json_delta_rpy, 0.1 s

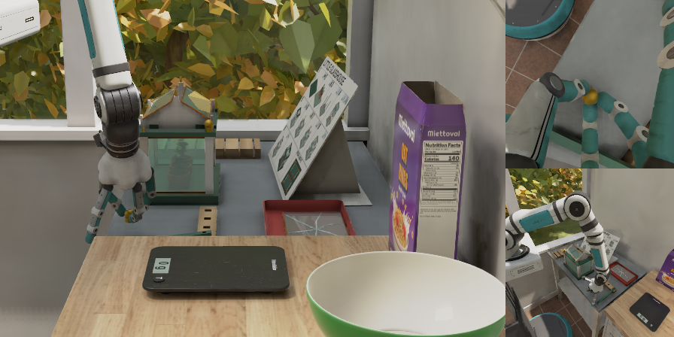R 448 -174 47, -3 34 -94, 97 -22 -11, 13, tips 0 -13 145, 99 -32 140, 9 12 147, -8 12 146, -99 -32 140. Base. Camera 809 -1714 594, -7 96 -28, 100 8 1

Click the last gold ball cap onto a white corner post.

{"arm": {"position": {"x": -0.4, "y": 10.0, "z": 17.7}, "grip": 0.06, "index": {"index_x": -1.5, "index_y": 0.3, "index_z": 0.6}, "little": {"little_x": 1.8, "little_y": 0.6, "little_z": 1.1}}}
